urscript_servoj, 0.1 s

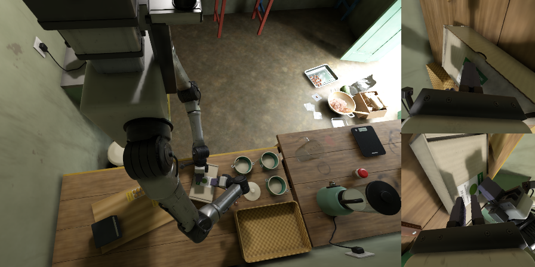R joints 15 34 -51 76 71 -95 -45, 274 -243 115, -67 23 -71, -67 23 71, 14. L joints 21 0 -93 68 -136 26 -120, 191 -212 94, -11 -70 -71, 11 70 -71, 0. Torso joints 652. Base. Camera 140 -373 1192, 8 37 -93, 99 -11 4
servoj([0.2608, 0.5869, -0.8833, 1.3329, 1.2366, -1.6594, -0.7767]) # right
rq_move(216) # right
servoj([0.3636, -0.0083, -1.6260, 1.1903, -2.3699, 0.4624, -2.0859]) # left
rq_move(255) # left
set_torso([0.652])
set_base([0.000, 0.000, 0.0000])

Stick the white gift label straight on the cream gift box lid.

servoj([0.2177, 0.6116, -0.8820, 1.4187, 1.2331, -1.6515, -0.7271]) # right
rq_move(254) # right
set_base([0.000, 0.000, -0.0001])
